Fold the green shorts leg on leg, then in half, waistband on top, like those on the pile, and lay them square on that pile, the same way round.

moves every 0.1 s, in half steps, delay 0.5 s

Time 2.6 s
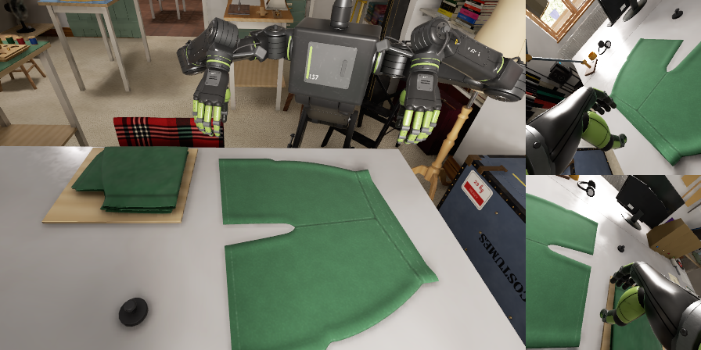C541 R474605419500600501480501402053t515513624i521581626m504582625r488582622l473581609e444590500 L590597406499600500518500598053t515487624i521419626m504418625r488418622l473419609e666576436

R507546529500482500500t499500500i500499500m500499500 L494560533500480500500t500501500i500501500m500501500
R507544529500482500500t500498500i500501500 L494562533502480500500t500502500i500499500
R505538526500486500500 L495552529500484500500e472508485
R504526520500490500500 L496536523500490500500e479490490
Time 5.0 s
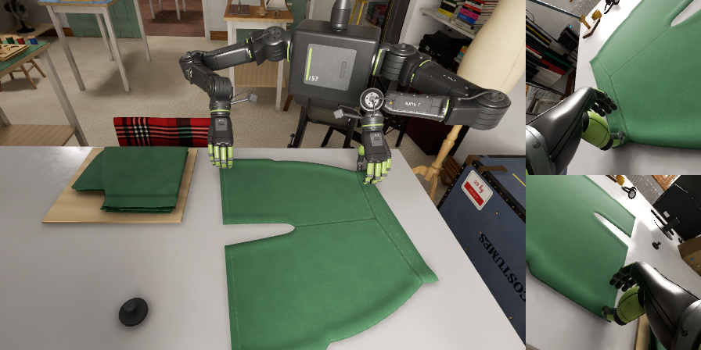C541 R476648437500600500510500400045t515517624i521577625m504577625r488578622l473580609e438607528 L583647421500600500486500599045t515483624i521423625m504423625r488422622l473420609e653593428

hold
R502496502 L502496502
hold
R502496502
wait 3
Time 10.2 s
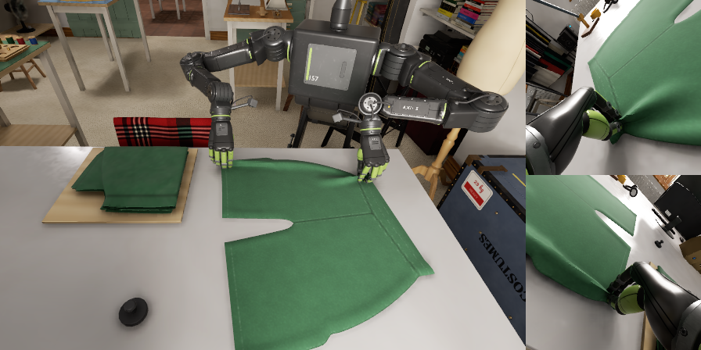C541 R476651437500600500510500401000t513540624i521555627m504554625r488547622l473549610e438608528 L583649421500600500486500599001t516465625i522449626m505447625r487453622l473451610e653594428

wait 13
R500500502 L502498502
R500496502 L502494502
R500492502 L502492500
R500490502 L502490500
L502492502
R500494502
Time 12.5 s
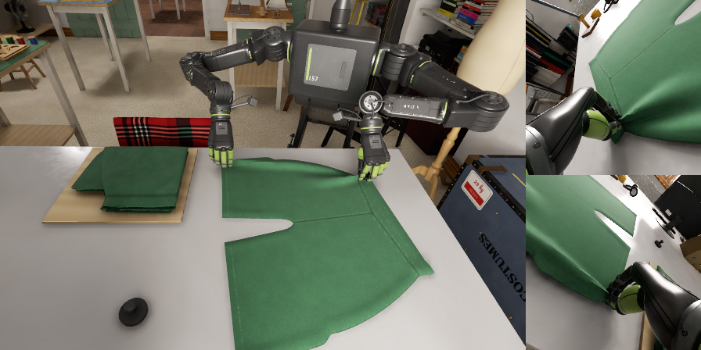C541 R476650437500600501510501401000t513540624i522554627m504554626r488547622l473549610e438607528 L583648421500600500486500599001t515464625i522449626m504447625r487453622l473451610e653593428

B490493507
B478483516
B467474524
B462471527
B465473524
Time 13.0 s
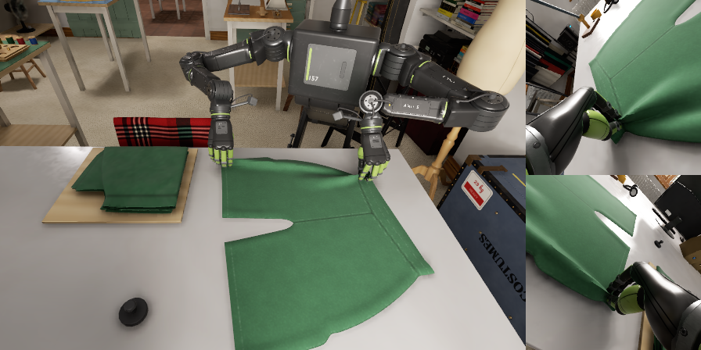C541 R476650437500600501510501401000t513540624i522554627m504554626r488547622l473549610e438607528 L583648421500600500486500599001t515464625i522449626m504447625r487453622l473451610e653593428

B475481517
L503504490502500500500 B488491508
hold
hold
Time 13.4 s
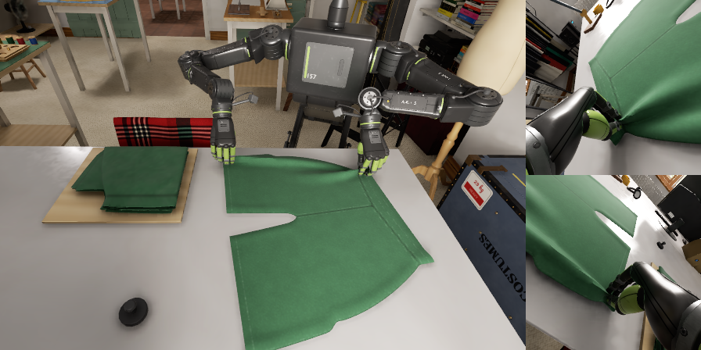C541 R477649445500600501515501401000t514540624i522554627m504554626r488547622l473549610e433607535 L585648434500600500481500598001t515464625i522449626m504447625r487453622l473451610e655593448

hold
hold
hold
hold
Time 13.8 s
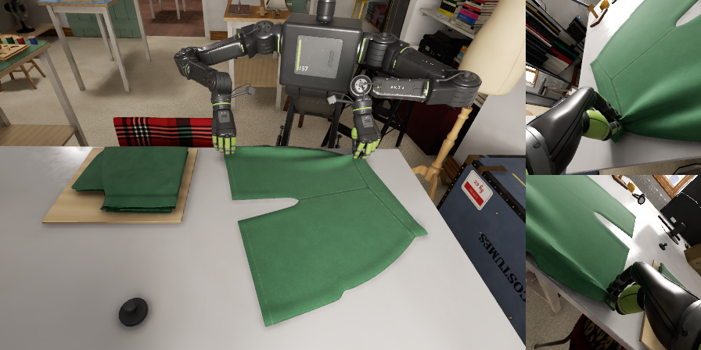C541 R476649453500600500519500402000t514540624i522554627m504554625r488547622l473549610e431608539 L585647447500600500477500597001t515464625i522449626m504447625r487453621l473451610e655593460

hold
hold
R500496502t506530484i498480490m500491495r500502500l499502500 L502496502t504465483i497519491m501508496r500498501l499498500
R500494502t503512494i499496497m500502498r500507500l497511501 L500494502t502484493i499503497m500497498r499488502l497490501
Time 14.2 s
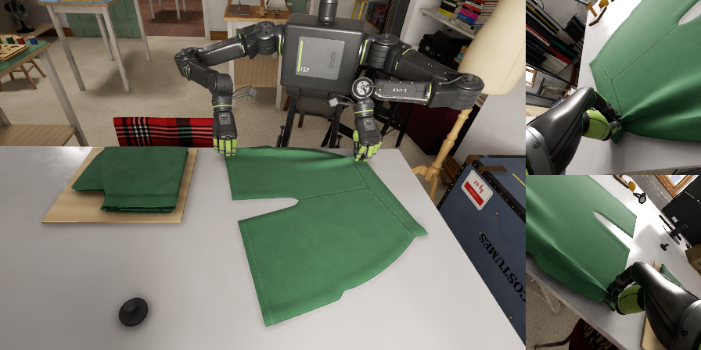C541 R477650451500600501519501402000t514540624i522554627m504554625r488547622l473549610e431607539 L585647445500600500477500597001t515464625i522449626m504447625r487453621l473451610e655593459

Rt502487501i500514500m500515500r498527502l498524501 Lt500509499i499483500m500482500r499477501l498477501
Rt502475502i501524500m501519500r499526500l500525500 Lt499521500i499479500m500477500r500475501l500476500
Rt502471502i500521498m501517500r501518500 Lt499524501i499478499m500480500r501485499
Rt500483500i500512499m500511500r501508498l501508499 Lt500515500m500490500r501491499l501491499
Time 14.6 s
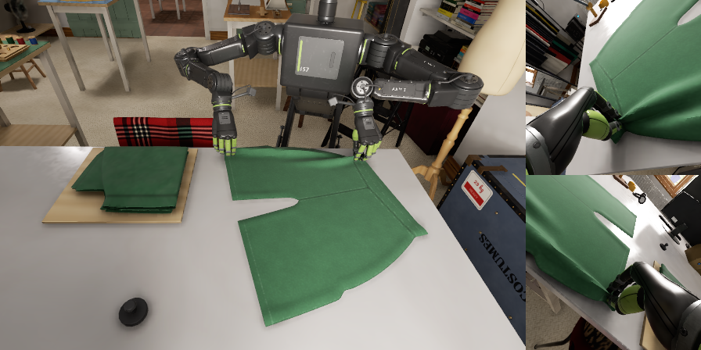C541 R477650452500600501519501402000t514540624i522554627m504554625r488547622l473549610e431607539 L585647446500600500477500597001t515464625i522449626m504447625r487453621l473451610e655593459

Rt500495499i500502499r501504499l501505499 Lt500504500i500494499r501495499l501494499
Ri500499500 Li500499500r500496499
Rt500501500 Lm500501500
Ri500499500
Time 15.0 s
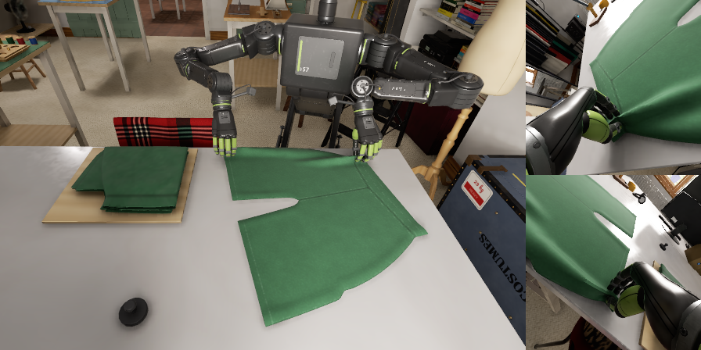C541 R477649452500600501519501402030t515526625i521572627m504569625r486572623l471572610e431607539 L585647446500600500477500597030t515475624i521432626m504428625r487429623l471428610e654593459

hold
hold
hold
hold
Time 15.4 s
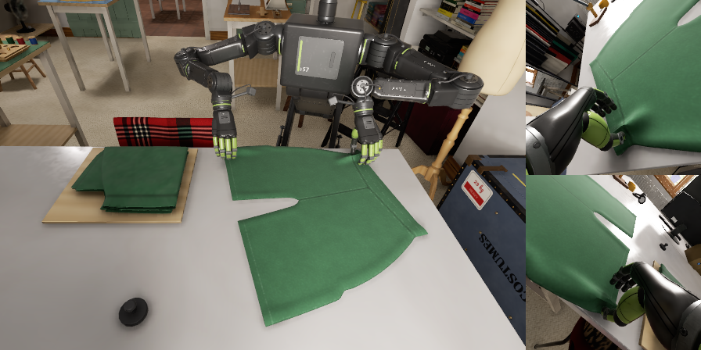C541 R477649452500600501519501402046t515516624i521577625m504577625r488577622l472579609e431607539 L585647446500600500477500597046t515484624i521423625m504423625r487423621l472421609e654593459

hold
R502480500 L502482500
R502460498 L502466498
R503446494498500500500 L502452496
R505440487 L503446490
R507442473 L504448481
R509448459 L503456473
R515456452 L503462470
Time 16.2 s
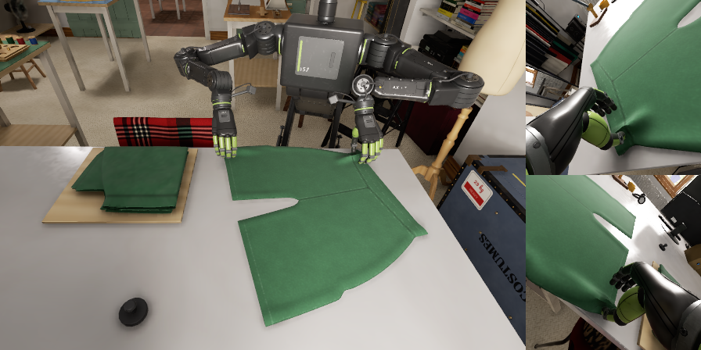C541 R477645451500600501519501402046t515516624i521577625m504577625r488577622l472579609e431606538 L585643445500600500477500597046t515484625i521423625m504423625r487423621l472420609e655591459

R515460450 L502464468
R513468456 L503470473
R511474469 L504476479
R506484483 L503486490
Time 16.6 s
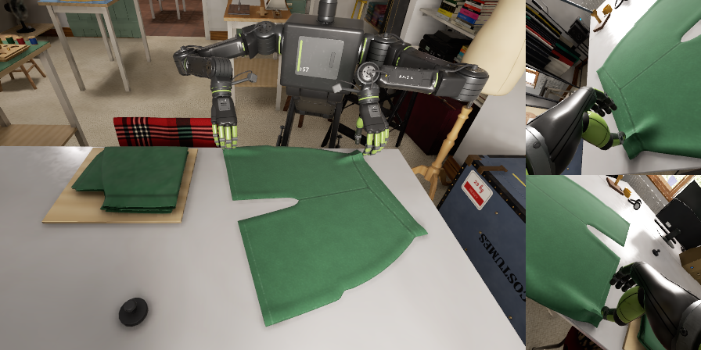C541 R478634445500600500519500402046t515516624i521577625m504577625r488577622l472579609e432604530 L586633442500600500477500597046t515484625i521423625m504423625r487423621l472420609e656587460

hold
hold
hold
L500498502
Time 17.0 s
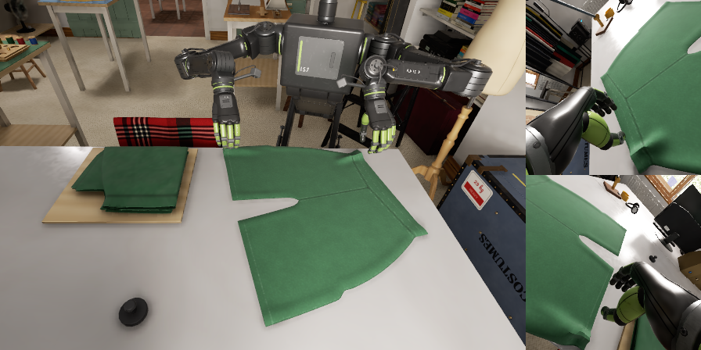C541 R481627436500600500519500402046t515516624i521577625m504577625r488577622l472579609e436603519 L586627435500600501478500597046t515484625i521423625m504423625r487423621l472420609e657584460

hold
R500500502
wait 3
R505498489 L504500485e506496503
R509498473 L510500467e511496507
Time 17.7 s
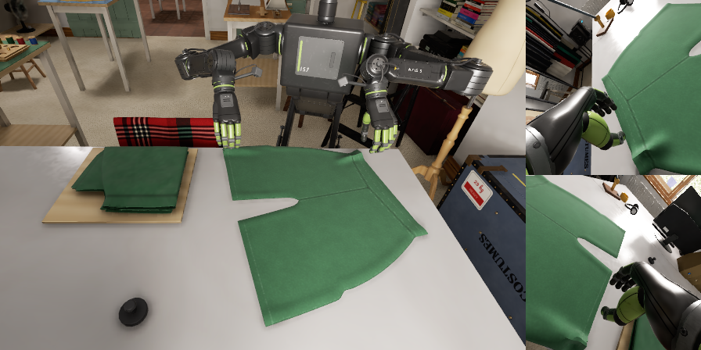C541 R481626435500600500519500402046t515516624i521577625m504577625r488577622l472579609e437602519 L586626435500600500477500597046t515484625i521423625m504423625r487423621l472420609e657584461

R517496454 L518502444498498500500e513500509
R522496443 L522504429
R523496437500502502500 L523504421
R523498437 L523502421500498500500
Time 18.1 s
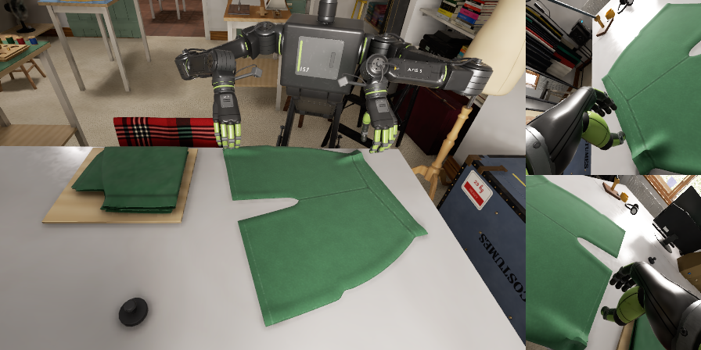C541 R481627434500600500519500402046t515516624i521577625m504577625r488577622l472579609e437602518 L587626434500600500478500597045t515484625i521423625m504423625r487423621l472420609e657583461

R523496437 L523502421
R521496437498502500500 L522502423
R521496437 L523502421
R523498439 L523502421498498500500e487498491
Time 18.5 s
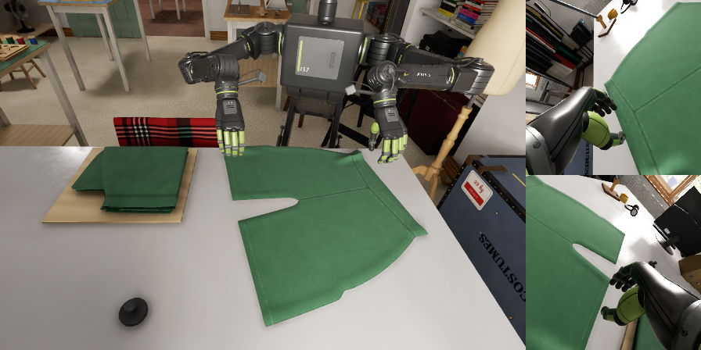C541 R485627422500600501519501402046t515516624i521577625m504577625r488577622l472579609e444602507 L591627419500600500477500597045t515484625i521423625m504423625r487423621l472420609e659584462

R523496437 L521502421e485496490
R521496439 L520500425
R515496452498502500500 L516502442
R511500469 L512500460498498500500
